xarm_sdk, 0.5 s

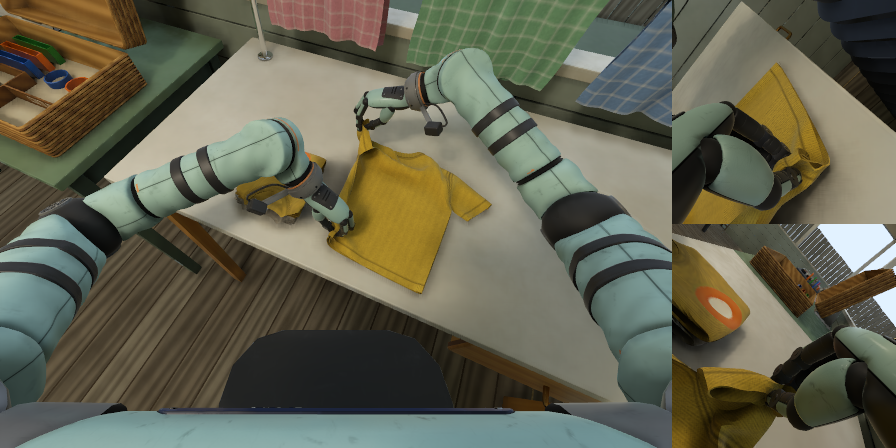R 591 -65 928, 10 28 -95, 32 90 30, 0, tips 13 39 102, 19 49 105, 4 47 104. L 370 6 876, 0 0 -100, 36 93 0, 0, tips 13 -38 101, 15 -50 105, 3 -47 104. Base. Head 0 54. Camera 129 0 1349, 47 0 -88, 0 -100 0
right.set_servo_cartesian([591.2, -64.8, 928.2, 162.7, 0.0, 160.3])
right.set_gripper_position(0)
right.move_thumb(13.4, 39.5, 101.6)
right.move_index(18.9, 49.2, 105.5)
right.move_middle(4.0, 46.9, 104.2)
left.set_servo_cartesian([369.9, 6.2, 875.8, 179.9, 0.2, 159.0])
left.set_gripper_position(0)
left.move_thumb(12.5, -38.1, 101.2)
left.move_index(14.9, -50.3, 104.6)
left.move_middle(3.5, -47.1, 103.8)
base.move(0.0, 0.0, 0.0)
head.move(0.0, 54.4)

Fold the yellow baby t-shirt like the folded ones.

right.set_servo_cartesian([570.1, -102.2, 934.7, 169.1, -0.1, 145.0])
right.set_gripper_position(4)
right.move_thumb(17.2, 62.1, 88.3)
right.move_index(16.1, 28.0, 95.2)
right.move_middle(4.3, 37.6, 99.2)
left.set_servo_cartesian([367.2, 6.7, 875.0, 180.0, 0.1, 158.5])
left.move_thumb(16.5, -60.1, 88.6)
left.move_index(16.8, -30.5, 95.7)
left.move_middle(4.1, -40.1, 99.8)
head.move(0.1, 54.3)
